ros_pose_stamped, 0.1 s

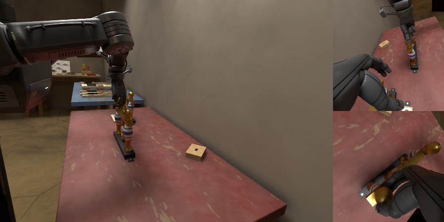R 389 172 190, -17 50 -85, 28 -80 -53, 29, tips 14 16 104, 20 58 105, 5 57 105, -8 35 47, -18 36 42. L 370 424 277, -22 -19 -96, -64 77 0, 58, tips 12 -4 104, 20 -74 105, 5 -74 105, -8 -34 56, -18 -33 50. Camera 335 -674 386, 33 91 -27, 94 -32 7
right_pose: {position: {x: 0.3886, y: 0.1720, z: 0.1900}, orientation: {x: -0.948, y: -0.160, z: 0.044, w: 0.271}}
right_gripper: {position: 0.0290}
right_thumb: {thumb_x: 0.0143, thumb_y: 0.0162, thumb_z: 0.1043}
right_index: {index_x: 0.0198, index_y: 0.0584, index_z: 0.1054}
right_middle: {middle_x: 0.0052, middle_y: 0.0573, middle_z: 0.1050}
right_ring: {ring_x: -0.0080, ring_y: 0.0354, ring_z: 0.0471}
right_little: {little_x: -0.0184, little_y: 0.0355, little_z: 0.0424}
left_pose: {position: {x: 0.3698, y: 0.4236, z: 0.2770}, orientation: {x: 0.336, y: -0.931, z: 0.051, w: 0.137}}
left_gripper: {position: 0.0579}
left_thumb: {thumb_x: 0.0124, thumb_y: -0.0039, thumb_z: 0.1041}
left_index: {index_x: 0.0195, index_y: -0.0743, index_z: 0.1055}
left_middle: {middle_x: 0.0049, middle_y: -0.0745, middle_z: 0.1050}
left_ring: {ring_x: -0.0083, ring_y: -0.0337, ring_z: 0.0555}
left_little: {little_x: -0.0179, little_y: -0.0330, little_z: 0.0503}

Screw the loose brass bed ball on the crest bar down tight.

right_pose: {position: {x: 0.3896, y: 0.1711, z: 0.1913}, orientation: {x: -0.949, y: -0.159, z: 0.045, w: 0.270}}
right_gripper: {position: 0.0146}
right_thumb: {thumb_x: 0.0165, thumb_y: 0.0302, thumb_z: 0.1013}
right_index: {index_x: 0.0187, index_y: 0.0496, index_z: 0.1033}
right_middle: {middle_x: 0.0050, middle_y: 0.0498, middle_z: 0.1023}
right_ring: {ring_x: -0.0090, ring_y: 0.0364, ring_z: 0.0471}
right_little: {little_x: -0.0182, little_y: 0.0355, little_z: 0.0423}
left_gripper: {position: 0.0583}
left_thumb: {thumb_x: 0.0126, thumb_y: -0.0039, thumb_z: 0.1041}
left_index: {index_x: 0.0195, index_y: -0.0741, index_z: 0.1055}
left_middle: {middle_x: 0.0043, middle_y: -0.0740, middle_z: 0.1052}
left_ring: {ring_x: -0.0084, ring_y: -0.0338, ring_z: 0.0548}
left_little: {little_x: -0.0175, little_y: -0.0322, little_z: 0.0504}
